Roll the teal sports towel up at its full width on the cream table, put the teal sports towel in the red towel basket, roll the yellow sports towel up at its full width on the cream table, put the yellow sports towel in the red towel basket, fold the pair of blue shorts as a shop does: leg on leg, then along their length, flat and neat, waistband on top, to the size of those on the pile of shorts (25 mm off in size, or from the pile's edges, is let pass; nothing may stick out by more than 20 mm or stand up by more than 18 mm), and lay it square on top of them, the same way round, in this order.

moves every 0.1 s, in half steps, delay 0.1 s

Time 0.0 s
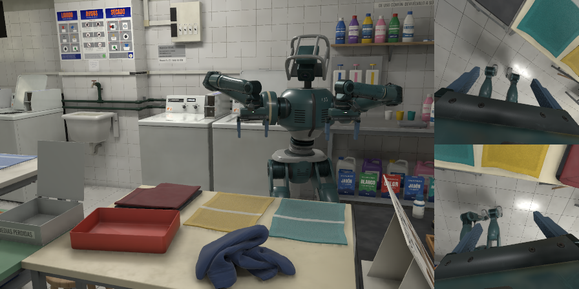C513 R534592668501600500400500496110e490531728 L624589641500600500400500496110e690548676

hold
B503500498
B512501491
B525502482
B538502473
B548502465
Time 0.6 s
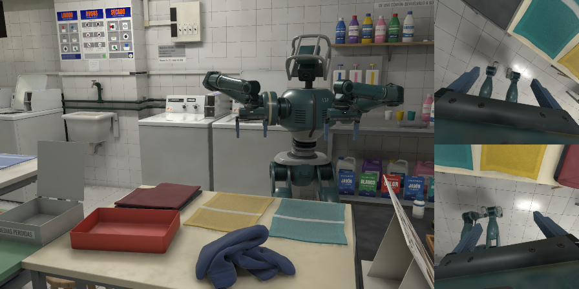C513 R532591664500600500400500499110e490531726 L621589635500600499400500499110e689548669

B557502459
B563502454
B567502452
B567502451
B566502452
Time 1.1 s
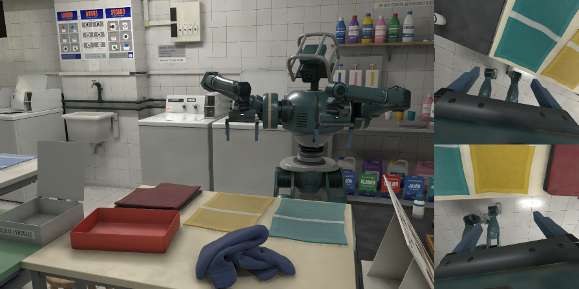C513 R520592646500600500401500515110e488531715 L603589603500600500401500515110e676548629

B562502454
B556502459
B547501466
B537501473
B525501481
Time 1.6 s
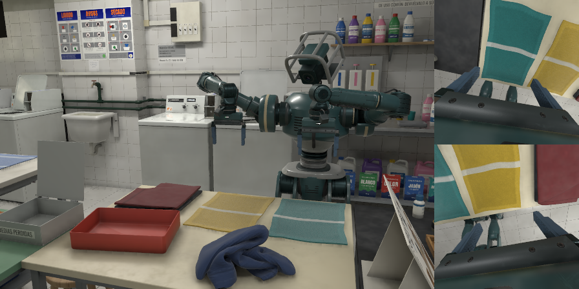C513 R504592631501600500405501530110e483531703 L580590576500600500405500530110e653548586

B512501491
hold
hold
hold
hold
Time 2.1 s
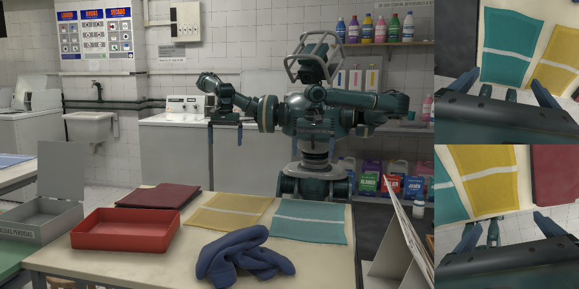C513 R503592630500600500405500532110e483531702 L577589574500600500405500532110e651548582

hold
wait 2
L498500500
L494502503502500502500
L489502508505498505500
L484504513508498511500e504502499
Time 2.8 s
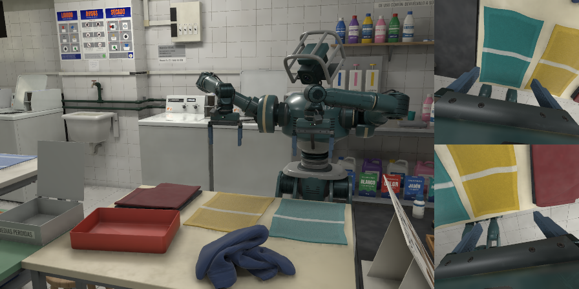C513 R503592630500600500405500532110e483531702 L577589574499600500405499532110e651548582

L477506518511498514500e504500499
L469504523513498516500e502502500
L464502528515496520500e502504498
L458500529518496523500e502504498
L452498530519494527500e508504499
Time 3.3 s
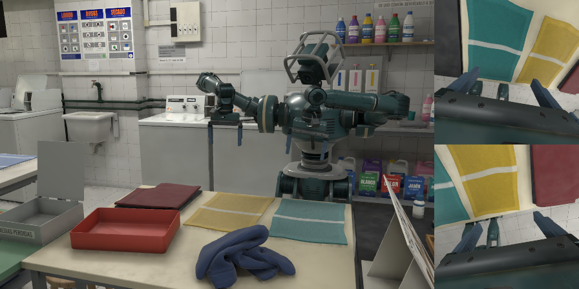C513 R503592630500600500405500532110e483531702 L570590579487599510406484529110e652549582

L447494533519494529500e506506499
L443488538521492531500e508506499
L441482538524492535500e506508497
L439474536527488538500e512504498
L437466535529484540500e510504498
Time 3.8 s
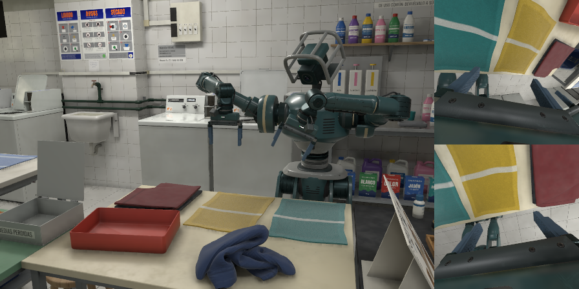C513 R503592630500600500405501532110e483531702 L556588588460588526412455517110e653550582

L437458533531482539500e510504498
L437452525533480539500e506510497
L440444516537474540500e508510497
L442438506539470542500e512506498
L448434492541468540500e512508498
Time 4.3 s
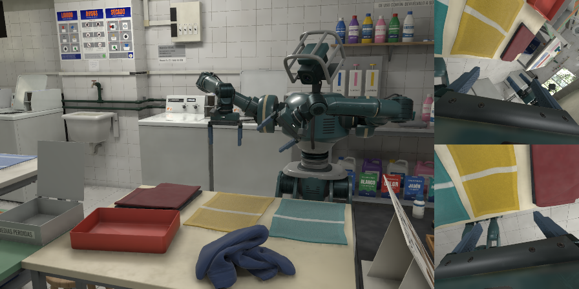C513 R503592630500600500405500532110e483531702 L539575596425554538436425481110e655551581

L454432477541464540500e512508498
L462436464543460538500e514512498
L471440448544454535500e512510498
L481448432546452533500e512510498
L492458418548448531500
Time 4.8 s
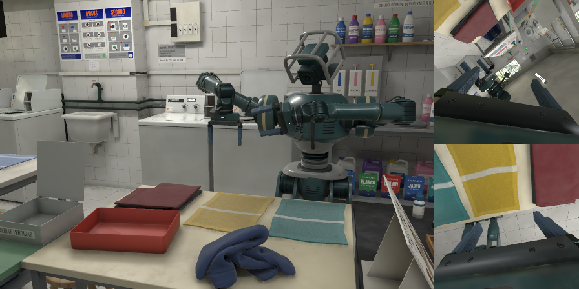C513 R503592630500600500405501532110e483531702 L529559587403513519477427436110e658554580

L505474406547446527500
L517488398546442523500
L531506393546440519500e510508498
L545522393543438513500e512510498
L558540397542438509500
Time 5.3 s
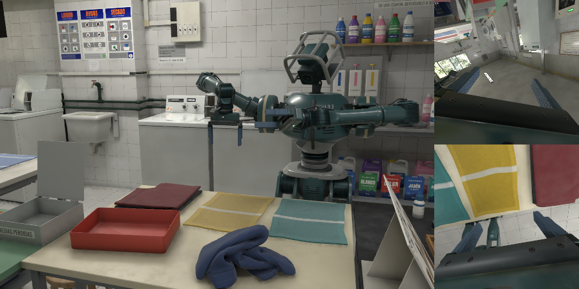C513 R503592630500600500405500532110e483531702 L531554564403495475524457413110e660555580

L571552401541436505500
L582562407543434503500
L584560407549430502500
L574550407556432507500
L558534419559438513500
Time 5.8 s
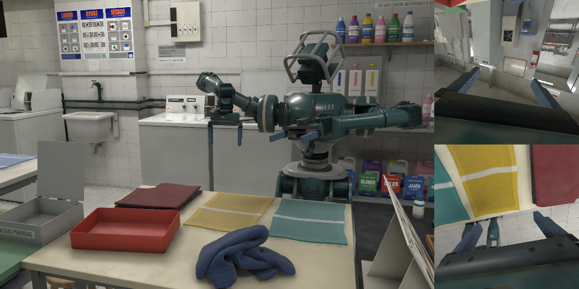C513 R503592630500600500405500532110e483531702 L550568539433511427573492432110e662557580

L546530438559442515500
L540532461559448515500
L537536482559452513500
L538546496561454512500e466494504
L539564506563452516500e472498503
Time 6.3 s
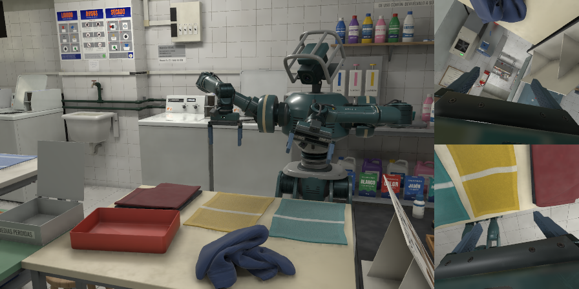C513 R503592630500600500405500532110e483531702 L562577524470549418595526481110e653556580

L546584511564446520500e486512500
L553598514564440522500e491522497
L554600517560436520500e493522497
L549590524556438517500e495524497
L541578530551442514500e495526497
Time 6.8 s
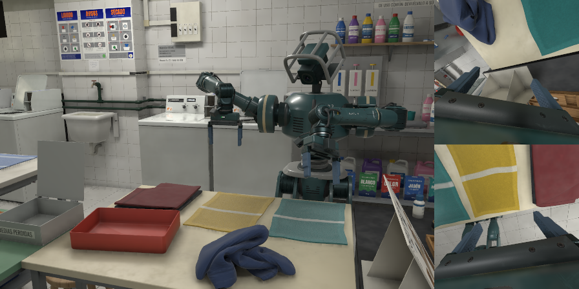C513 R503592630500600500405500532110e483531702 L574599527493586449582534546110e649559580

L535564529544448511500e500524498
L529552530538452508500e500522498
L525542528533458505500e498516498
L518534525529466503500e496514499
L513526520523472502500e496512499
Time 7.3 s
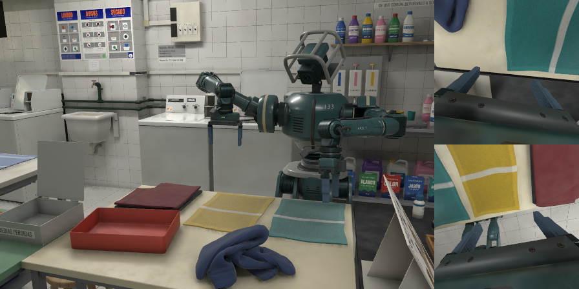C513 R503592630500600500405500532110e483531702 L584616535500599487545512589110e649565580

L511520516518478501500e502510502
L508512513512484502500
L505508507508490501500
hold
hold
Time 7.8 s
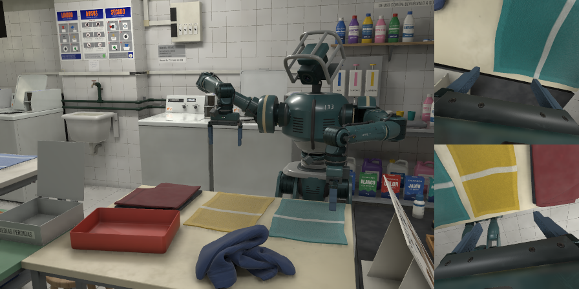C513 R503592630500600500405500532110e483531702 L586620538500600500530500595110e649567580

hold
hold
R502500500500502498500
R506502497497506494500
R511504494494510487500e495510509
R517506491492518477500e494514513
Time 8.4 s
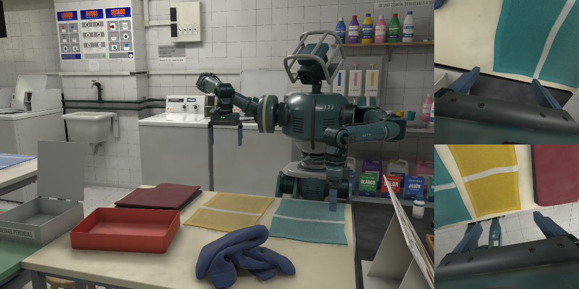C513 R504592630503600498406504534110e483532703 L586620538500600500530500595110e649567580

R524504486491526469500e491522518
R531502479487532460500e489532520
R536496472486540452500e488538524
R538488463484546442500e486546525
R537480453485552434500e484556527
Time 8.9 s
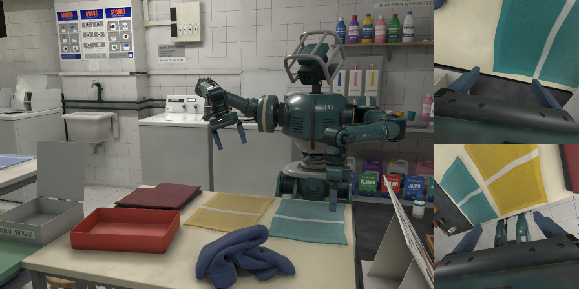C513 R511592625535592483426538556110e480538707 L586620538500600500531500595110e649567580

R531468442487558423500e485560521
R523456433492564412500e485570519
R508446426496566403500e486576512
R491440420501566396500e487586508
R470442416508566387500e487592496
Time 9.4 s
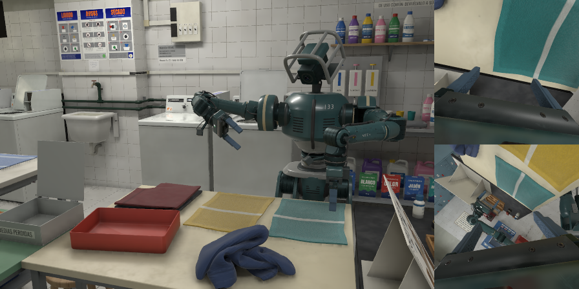C513 R517580606571540443520567572110e476559713 L586620538500600500530500595110e649567580

R453450411516562378500
R438470407523558370500e495594472
R427500403532552365500e500592462
R431532400542544363500e504590449
R446568395552536360500e508586436
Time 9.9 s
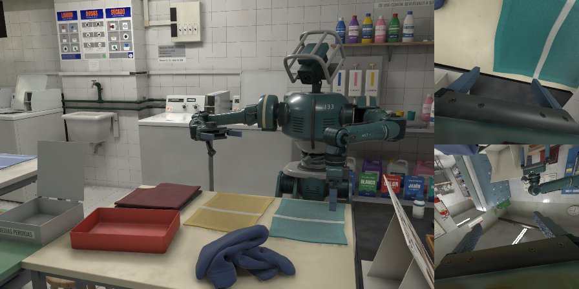C513 R504574584551488415585489552110e475578708 L586620538500600500530500595110e649567580

R474604391560530360500e514582423
R508634389567524367500
R545648393574520382500
R577648402577516402500e530546390
R596632417575512429500e536532385
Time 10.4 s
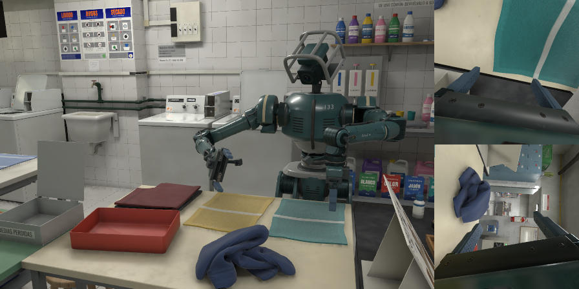C513 R506603555520506402518402497110e478598687 L586620538500600500530500595110e649567580

R604614430573508451500e540514384
R598586441569506474500e541494384
R590562455563502491500e546478385
R578540467558500505500e547466393
R565522477553498514500e550456400
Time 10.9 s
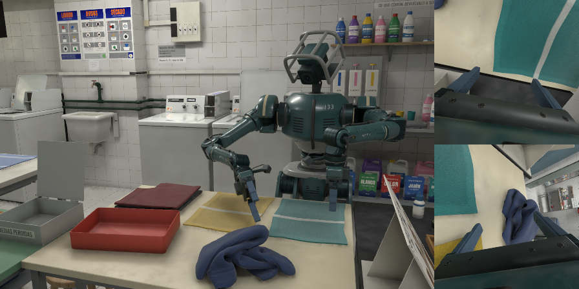C513 R533628539522561424490424436110e492598651 L586620538500600500530500595110e649567580

R555508489552500518500e552444408
R543498501550502518500e551438418
R531490515549506516500e549436431
R516486526549510514500e545432444
R504482536548516510500e539434457
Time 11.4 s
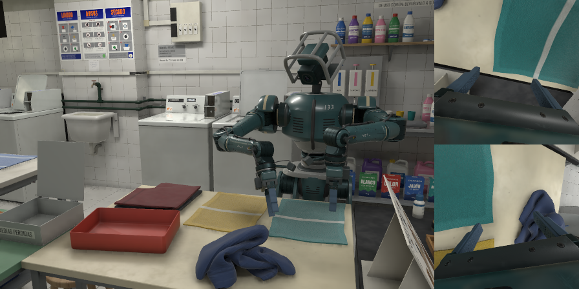C513 R543628539511588454497454411110e502586634 L586620538500600500530500595110e649567580

R493480542546522507500e533442468
R485480543541524503500e525446478
R484478537535524500500e518458487
R485478531526522500500e513464490
R488480526522518500500e511472492
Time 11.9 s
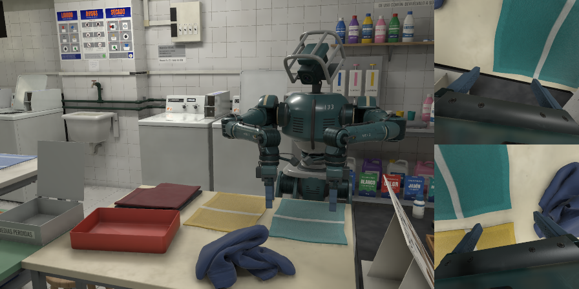C513 R540623549501599488480488403110e510571626 L586620538500600500531500595110e649567580

R489482522516514499500e507478495 Le500498500
R492488515512510498500e506484497 Le502500500
R493492509508508499500
hold
R500498502
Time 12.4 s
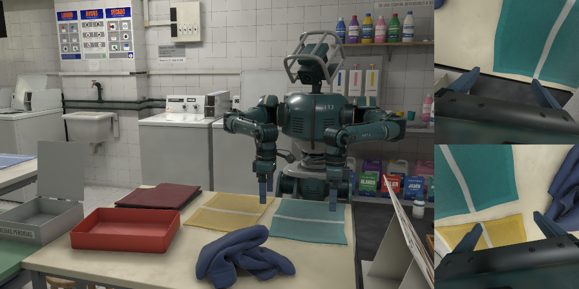C513 R538620553500600500470500405110e512566625 L586620538500600500530500595110e649567580

hold
hold
hold
R509520492500500502487 L496520499500500500487
R518540487500500502474 L493540497500500500474
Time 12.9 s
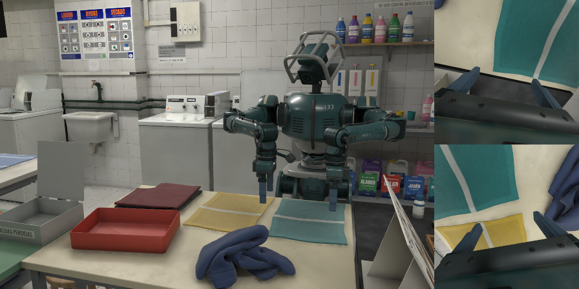C513 R538620553500600500469500405109e511566625 L586620538500600500530500595109e649567580

R524552484 L493552495
R522548484500500500476 L493550493500500500476
R522548484 L491548495
R522548484500500500481 L491548495500500500481
R522550484 L491550493
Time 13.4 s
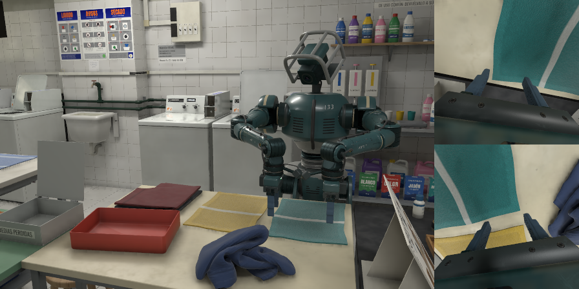C513 R545634549500600500469500405063e521573621 L583634537500600500530500595063e645574581

R522550484500500500482 L491550493500500500482
R522550484 L491550495
R520546485 L491544495
R513528490 L495528497
hold
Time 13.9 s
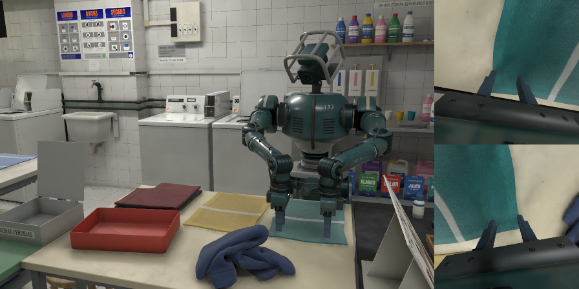C513 R550645546500600501469501405045e530579618 L581645536500600501530499595045e640580582

L500500500
hold
R500500500
R500502500 L500502500
R500506500 L500504500
R500508500 L500508500
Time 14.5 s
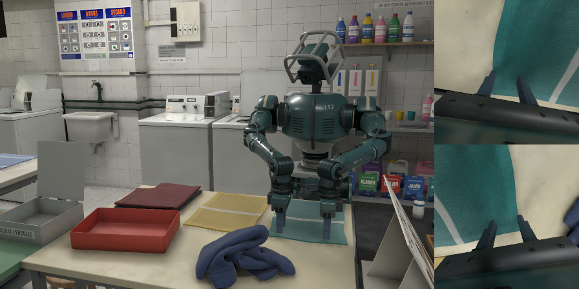C513 R550646545500600500469500405045e531580618 L581645535500600500530500595045e639581583

R500506500 L500508500
R500506500 L500506500
R500506500498500500500 L500506500
R500508500 L500506500
R500508500 L500506500
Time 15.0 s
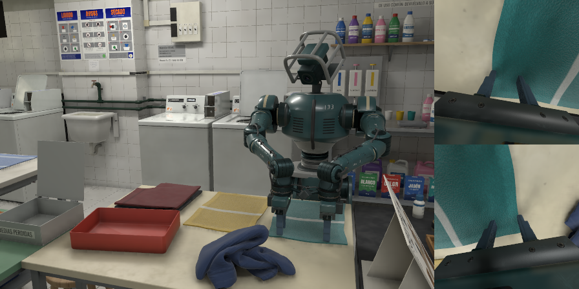C513 R550647545500600500469500405045e531581618 L581647535500600500530500595045e639582583

R500508500 L500506500
R500506500 L500508500
R500506500 L500508500
R500506500 L500508500
R500506498 L500510500
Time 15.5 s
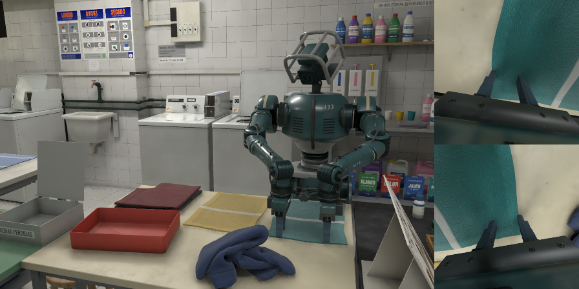C513 R550649546500600500469500405045e531582618 L581648535500600500530500595045e638582583

R500500500 L500500500
hold
hold
hold
hold
hold
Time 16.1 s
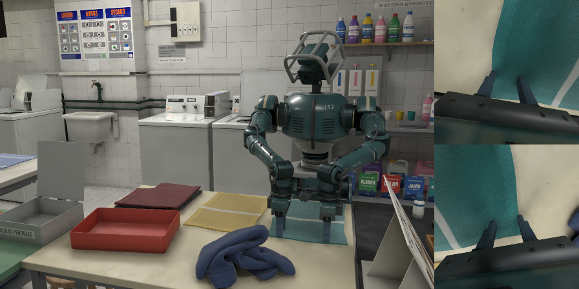C513 R550649546500600500470500405045e531582618 L581648535500600500530500595045e638582583

L502502502
R500504500 L502504502
R500506500 L500506500
R500506500 L500506500
R500508500 L500506500
L500508500
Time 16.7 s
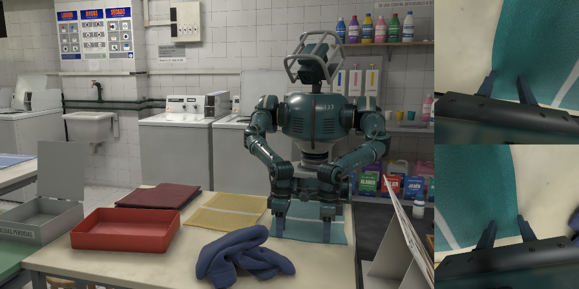C513 R550649546500600499469500405045e532582618 L581648536500600500530500595045e639582583

R500506500500498502495 L500508500500500498495
hold
R500508500500500500497 L500508500500500500497
hold
R500508498500500500497 L500508500500500500497
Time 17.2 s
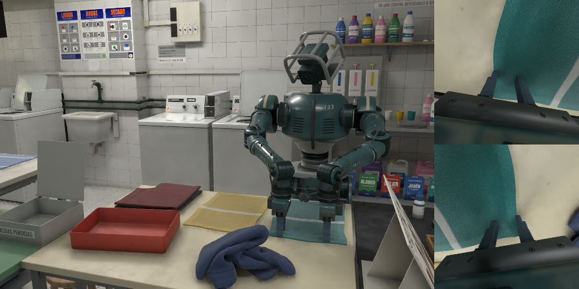C513 R550649546500600499470499405037e532582618 L581649536500600500530500595038e638582583

hold
R500508500500500500497 L502508500500500500497
hold
R500508500500500500497 L500508498502500500496
hold
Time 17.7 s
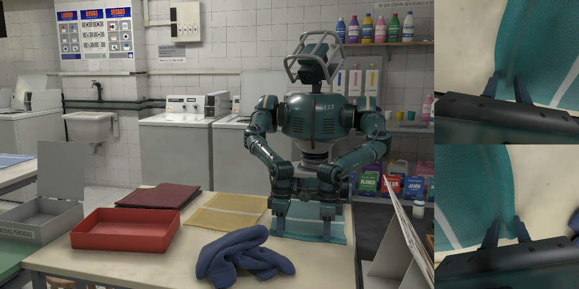C513 R550649546500600499470499405029e532582618 L581649536500600499530501595029e639582583

R498508500502500500497
hold
R500508498500500500496 L500508500500500500495
hold
L502508500500500500497
